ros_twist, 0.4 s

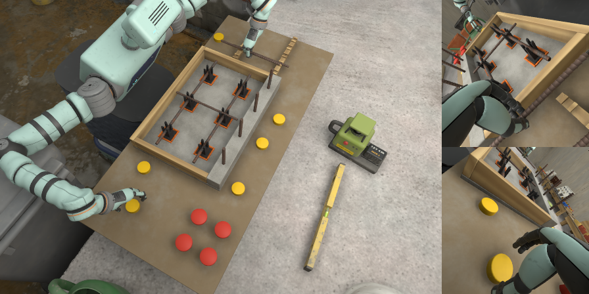R 437 -452 240, 1 0 -100, 50 87 0, 66, tips 12 0 105, 18 78 106, 3 78 106. L 505 268 294, 0 22 -98, -1 98 22, 5, tips 13 -28 105, 18 -45 106, 3 -46 105. Base. Camera 844 -593 1217, -22 41 -88, 88 48 0

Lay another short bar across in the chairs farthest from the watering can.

right_twist: {linear: {x: 0.000, y: 0.000, z: 0.000}, angular: {x: 0.00, y: 0.00, z: 0.00}}
right_gripper: {position: 0.066}
right_thumb: {thumb_x: 0.000, thumb_y: 0.000, thumb_z: 0.000}
right_index: {index_x: 0.000, index_y: 0.000, index_z: 0.000}
right_middle: {middle_x: 0.000, middle_y: 0.000, middle_z: 0.000}
left_twist: {linear: {x: -0.057, y: -0.211, z: 0.021}, angular: {x: 0.00, y: 0.00, z: 0.00}}
left_gripper: {position: 0.000}
left_thumb: {thumb_x: 0.000, thumb_y: 0.000, thumb_z: 0.000}
left_index: {index_x: 0.000, index_y: 0.000, index_z: 0.000}
left_middle: {middle_x: 0.000, middle_y: 0.000, middle_z: 0.000}
cmd_vel: {linear: {x: 0.000, y: 0.000}, angular: {z: 0.000}}
